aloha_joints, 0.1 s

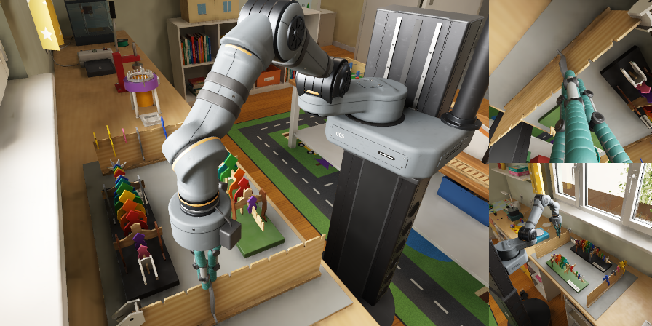R joints 27 -41 51 82 -18 57 -75, 623 27 163, -1 -4 -100, 97 -24 0, 9. Torso joints 797. Base. Camera 832 391 710, -53 -63 -56, -76 65 0
[0.468, -0.718, 0.885, 1.427, -0.312, 0.995, -1.313, 0.07, 0.797, 0.000, 0.000, 0.000]

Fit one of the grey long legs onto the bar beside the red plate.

[0.466, -0.714, 0.885, 1.423, -0.314, 1.000, -1.316, 0.00, 0.797, 0.000, 0.000, 0.000]
